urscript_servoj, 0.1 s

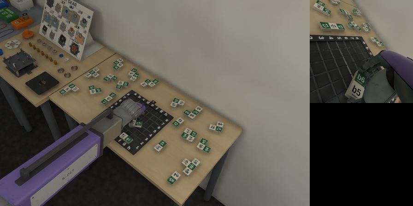R joints 3 75 96 21 -43 -36, 705 31 856, 0 0 -100, 93 37 0, 55, tips 15 11 122, 24 81 123, 6 81 123, -8 29 65, -17 31 56. Torso joints 702. Base. Camera 17 -455 1907, 59 32 -74, 50 -87 2
servoj([0.0450, 1.3168, 0.096, 0.3733, -0.7530, -0.6217])
rq_move(105)
set_thumb([0.015, 0.011, 0.122])
set_index([0.024, 0.081, 0.123])
set_middle([0.006, 0.081, 0.123])
set_ring([-0.008, 0.029, 0.065])
set_little([-0.017, 0.031, 0.056])
set_torso([0.702])
set_base([0.000, 0.000, 0.0000])

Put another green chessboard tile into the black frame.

servoj([-0.0984, 1.3208, 0.126, -0.0282, -0.6626, 0.0420])
rq_move(146)
set_thumb([0.016, 0.024, 0.121])
set_index([0.023, 0.074, 0.123])
set_middle([0.006, 0.072, 0.122])
set_ring([-0.008, 0.028, 0.065])
set_little([-0.016, 0.031, 0.057])
set_base([0.000, 0.000, 0.0001])
